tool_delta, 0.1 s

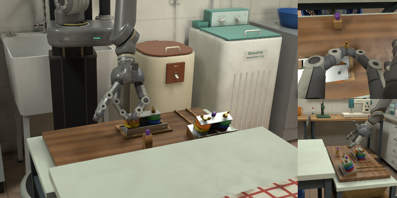R -45 533 1193, 11 80 -59, -96 -7 -27, 0, tips 0 -14 175, 30 107 170, 0 8 178, -30 108 169. Camera 1439, 1 37 93, 100 -3 0

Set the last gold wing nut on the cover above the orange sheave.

R480489458497500504500t500509496i500493504m500486493r500492505
